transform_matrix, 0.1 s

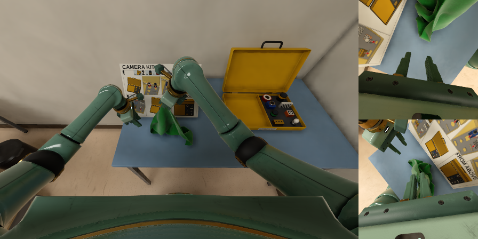R 473 58 251, 24 38 -89, 90 -44 5, 9. L 486 208 102, 7 -25 -97, -96 -26 0, 34. Base. Head 0 56. Camera 109 0 676, 56 0 -83, 0 -100 0
right matrix: 0.368 0.899 0.238 0.473 0.815 -0.435 0.383 0.058 0.448 0.053 -0.893 0.251; gripper: 0.009
left matrix: 0.254 -0.965 0.066 0.486 -0.933 -0.262 -0.245 0.208 0.254 0.000 -0.967 0.102; gripper: 0.034
base: 0.000 0.000 0.000
head: 0.001 0.976

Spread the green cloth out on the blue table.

right matrix: 0.524 0.786 0.328 0.479 0.680 -0.618 0.395 0.053 0.513 0.016 -0.858 0.269; gripper: 0.007
left matrix: 0.254 -0.965 0.067 0.486 -0.933 -0.262 -0.245 0.208 0.254 0.000 -0.967 0.102
